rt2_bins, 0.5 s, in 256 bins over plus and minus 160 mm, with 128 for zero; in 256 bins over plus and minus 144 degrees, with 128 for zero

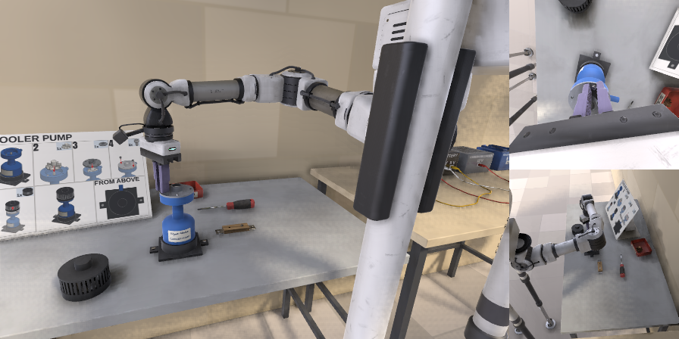R 589 378 181, 0 0 -100, 90 44 0, 12. Base. Camera -93 407 441, 88 -36 -31, -36 -93 4

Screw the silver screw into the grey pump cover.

0 128 128 128 128 128 149 227 128 128 128
